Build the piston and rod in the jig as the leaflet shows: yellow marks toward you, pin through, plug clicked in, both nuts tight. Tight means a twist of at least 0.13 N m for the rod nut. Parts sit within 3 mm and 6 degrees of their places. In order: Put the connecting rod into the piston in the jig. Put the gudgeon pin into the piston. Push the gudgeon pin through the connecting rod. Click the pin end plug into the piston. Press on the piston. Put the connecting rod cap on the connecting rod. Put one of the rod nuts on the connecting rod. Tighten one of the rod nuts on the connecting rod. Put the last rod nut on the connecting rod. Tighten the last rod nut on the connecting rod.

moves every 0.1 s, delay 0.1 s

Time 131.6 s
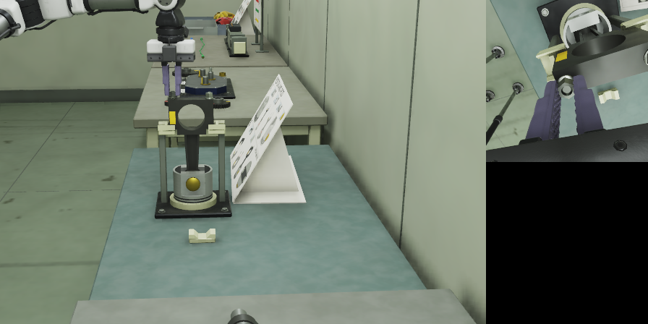C518 R456589663499600500599501487015e368537674

R500500500500561500500
R501500500500561500500
R501500500500561500500
R501500500500561500500
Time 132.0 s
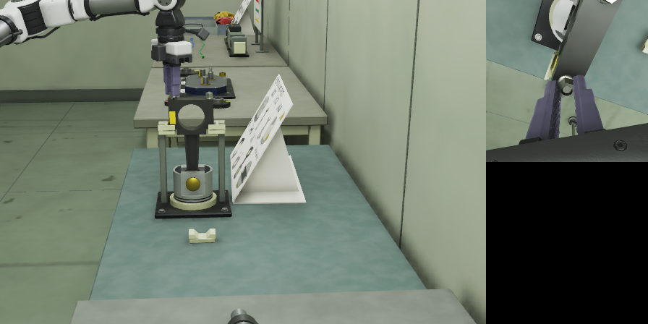C518 R456589663499600500553500415015e368543676

R501500500500561500500
R501500500500561500500
R501500500500561500500
R501500500500561500500e499496499
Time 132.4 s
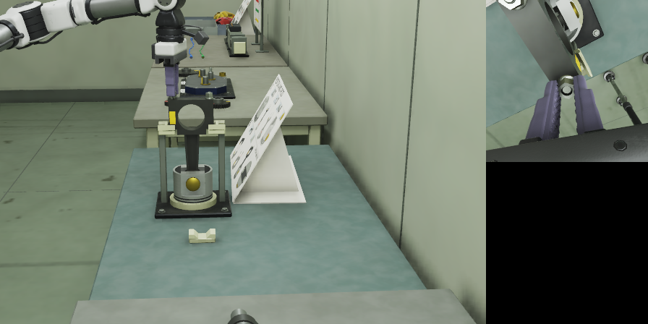C518 R456589663499600500469500405015e369546676

R501500500500561500500
R500500500500561500500
R500500500500561500500
R500500500500561500500e500499500
